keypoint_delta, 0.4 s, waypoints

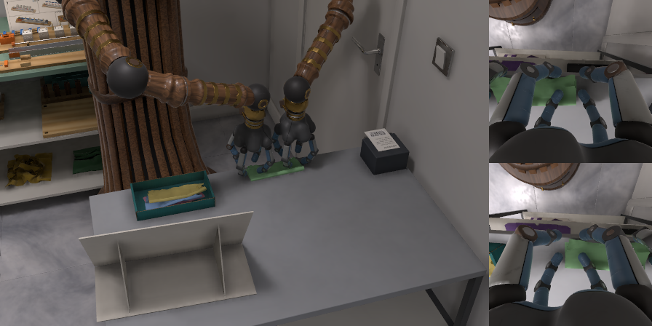R 8 1274 1584, -8 99 9, 89 11 -45, 55, tips 0 -37 179, 38 0 179, 0 37 178, -37 0 179. L 157 1274 1629, 1 99 11, 45 -10 89, 54, tips 0 37 178, 37 0 179, 0 -37 179, -37 0 179. Base. Camera 1296, 0 62 78, 100 1 0

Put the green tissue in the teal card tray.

R494501521496498506502500497t500500501i500500500m500501501r500500500 L494501517506499504497500498t500500500i500500500m501499500r500500499 B500500500
